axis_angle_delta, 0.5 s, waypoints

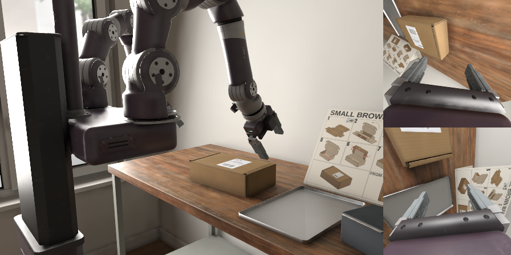R 476 -203 191, 63 5 -77, 77 6 63, 94. L 442 261 189, 38 -51 -77, 18 86 -48, 94. Base. Camera -330 -828 411, 61 78 -16, 78 -62 -3

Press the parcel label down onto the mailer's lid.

right position: -0.8 -3.5 0.8; rotation: -0.19 -0.69 -0.70 0.5
left position: 0.0 0.0 0.0; rotation: 0.86 -0.12 0.49 0.1
base: 0.0 0.0 0.0
